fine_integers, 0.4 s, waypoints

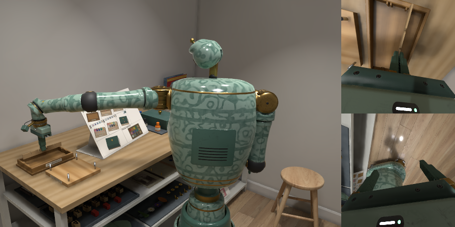R 351 -215 656, 0 0 -100, 0 -100 0, 110. L 31 811 911, 0 0 -100, 58 81 0, 2. Base. Camera -1308 120 1573, 94 5 -32, 6 -100 2
35069,-21542,65647,31406,-4,-51,11000,3102,81051,91118,9623,29888,-66,181,0,0,0

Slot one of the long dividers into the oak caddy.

35080,-21539,65640,31406,-4,-53,11000,3094,81017,88807,9493,29931,-71,36,-2,2,0
